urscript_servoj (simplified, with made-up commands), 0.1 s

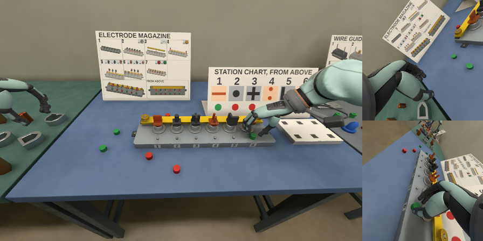R joints 128 92 -102 102 150 -64 -26, 567 -258 55, 0 0 -100, 39 92 0, 20, tips 13 23 105, 18 56 105, 3 56 106. L joints 114 105 -70 111 120 -80 47, 563 341 137, 0 0 -100, -98 21 0, 35, tips 13 -15 105, 17 -63 106, 4 -63 105. Torso joints 73. Base. Head -3 18. Camera 293 -5 343, 76 -5 -65, -5 -100 2
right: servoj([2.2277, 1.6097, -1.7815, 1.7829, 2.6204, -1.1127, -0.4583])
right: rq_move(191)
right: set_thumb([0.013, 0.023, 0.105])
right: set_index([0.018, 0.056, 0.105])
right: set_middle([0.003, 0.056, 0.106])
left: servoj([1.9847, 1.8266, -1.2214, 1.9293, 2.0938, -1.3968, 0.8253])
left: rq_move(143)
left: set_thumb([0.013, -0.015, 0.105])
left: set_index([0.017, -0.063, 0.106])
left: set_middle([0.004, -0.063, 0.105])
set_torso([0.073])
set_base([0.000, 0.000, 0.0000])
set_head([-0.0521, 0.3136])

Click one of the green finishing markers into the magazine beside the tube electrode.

right: servoj([2.2309, 1.6087, -1.7791, 1.7796, 2.6229, -1.1197, -0.4541])
right: rq_move(221)
right: set_thumb([0.013, 0.028, 0.105])
right: set_index([0.018, 0.051, 0.105])
right: set_middle([0.003, 0.050, 0.106])
left: set_thumb([0.012, -0.015, 0.105])
left: set_middle([0.004, -0.064, 0.105])
set_base([0.000, 0.000, -0.0003])
